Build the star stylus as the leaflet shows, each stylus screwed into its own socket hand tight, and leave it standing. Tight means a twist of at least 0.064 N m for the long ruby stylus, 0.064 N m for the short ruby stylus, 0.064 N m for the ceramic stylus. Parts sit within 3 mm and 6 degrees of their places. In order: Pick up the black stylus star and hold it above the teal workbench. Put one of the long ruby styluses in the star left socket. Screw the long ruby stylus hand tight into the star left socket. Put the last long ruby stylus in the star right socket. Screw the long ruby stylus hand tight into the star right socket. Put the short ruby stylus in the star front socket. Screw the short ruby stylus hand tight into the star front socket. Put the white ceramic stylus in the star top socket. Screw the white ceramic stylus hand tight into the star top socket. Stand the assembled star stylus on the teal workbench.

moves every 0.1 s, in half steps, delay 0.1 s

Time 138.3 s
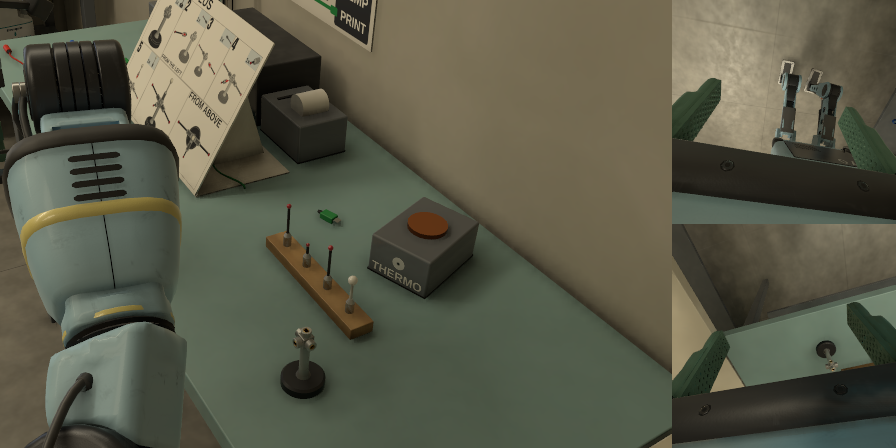C535 R456621386501600500450501587110e474602319 L406618453500600500550500413110e354601497

hold
B505502495
B516508483
B531514467
B542518456
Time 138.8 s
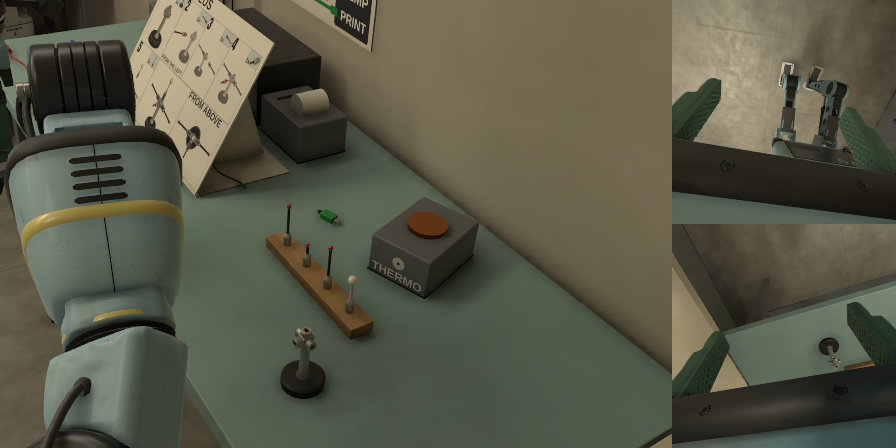C535 R458620385501600500453500588110e475602319 L411617454500600500547500411110e358601499

B545519453
B540517459
B528513470
B512506486
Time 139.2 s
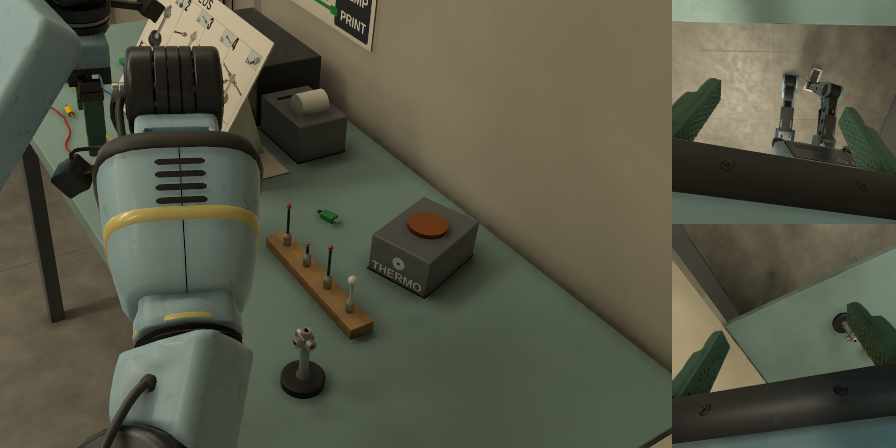C535 R475621388500600499465501594110e480602319 L436618462500600500535500406110e389601512

hold
hold
hold
hold
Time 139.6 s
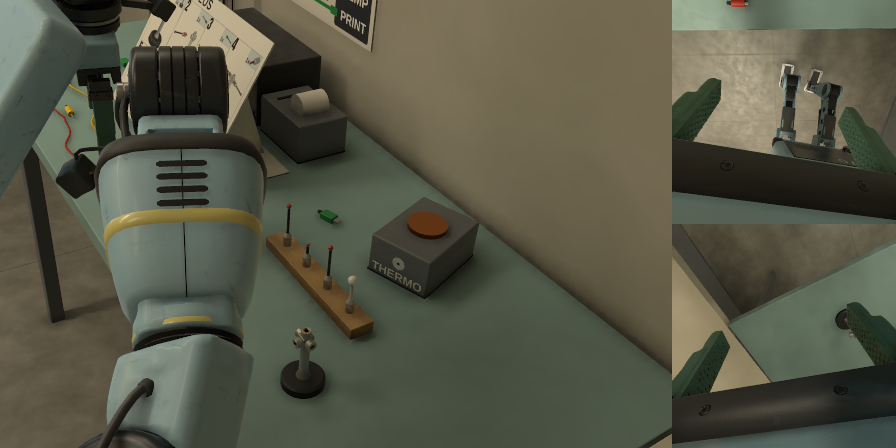C535 R475621387501600500466500594110e481602319 L437618462500600500534500406110e394601514

hold
hold
hold
R506504504505506507460e498498490 L511508495500498500460
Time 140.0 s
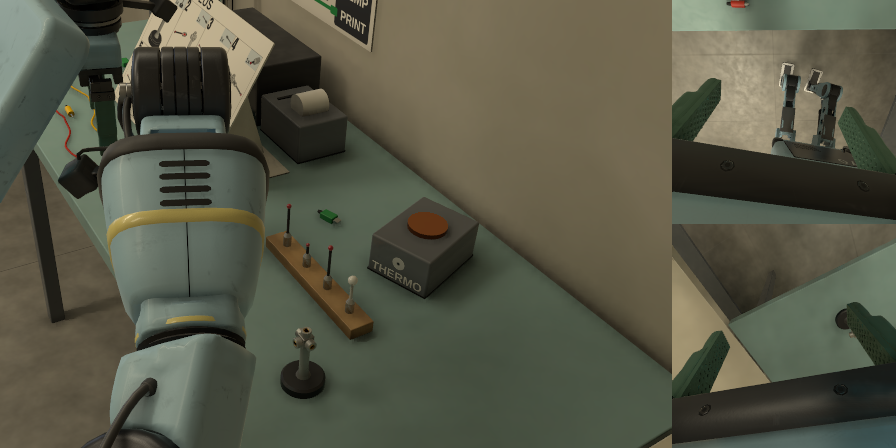C535 R475621387501600500466501594110e481602318 L438618462500600500534500406110e394601514

R515508509510514513460e496498480 L526518489500498500460
R526512515517526525460e503514477 L548532479500496500460
R534516523524534535460 L565542470500494500463
R542518526527540543462 L575550466500492500500
